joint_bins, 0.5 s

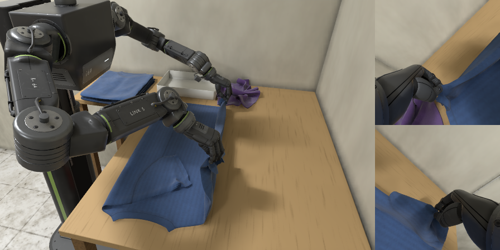R joints 68 53 -86 118 25 -68 78, 540 -176 132, 19 0 -98, 98 -1 19, 0, tips 12 43 100, 18 50 105, 2 49 105, -11 43 102, -24 44 92. L joints 18 62 -37 111 25 -49 49, 523 314 64, 19 0 -98, -98 0 -19, 0, tips 16 -43 100, 19 -50 107, 4 -43 104, -10 -40 102, -23 -41 92. Torso joints 743. Base. Camera 611 -768 612, -19 82 -54, 97 23 0

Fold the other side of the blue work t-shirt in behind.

110 143 123 166 95 111 149 0 128 128 128 128 128 128 128 128 128 128 128 128 128 128 128 104 138 137 143 105 136 150 0 128 128 128 128 128 128 128 128 128 128 128 128 128 128 128 128 128 128 128
